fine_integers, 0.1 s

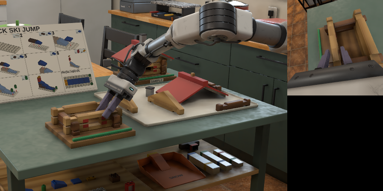R 728 386 69, 19 62 -76, 96 -28 0, 35. Base. Camera -302 1371 545, 63 -72 -28, -75 -66 2
72767,38601,6897,-20952,-15649,-7730,3496,0,0,0

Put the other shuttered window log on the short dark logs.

72764,38600,6947,-20955,-15651,-7727,3998,0,-3,0
